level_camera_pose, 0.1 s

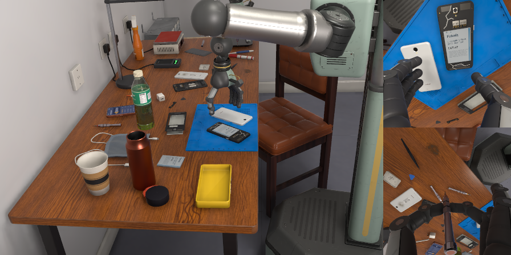R 154 557 1759, 1 100 0, 65 -1 -76, 5, tips 0 -13 129, 23 81 144, 0 10 131, -23 81 144. L 61 684 1341, -1 100 0, -82 -1 -57, 88, tips 0 53 145, 23 -52 147, 0 -52 147, -23 -52 147. Base. Camera 770, -4 49 87, 100 8 0
R539639690501600500565499424005t500500500i500500500m500500500r500500500 L515671585499600500418499443088t500500500i500500500m500500500r500500500 B500500500

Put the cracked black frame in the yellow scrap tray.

R539639690501600500565500424000t500522482i500501500m500467470r500501500 Lt500501500r500499500 B486490555
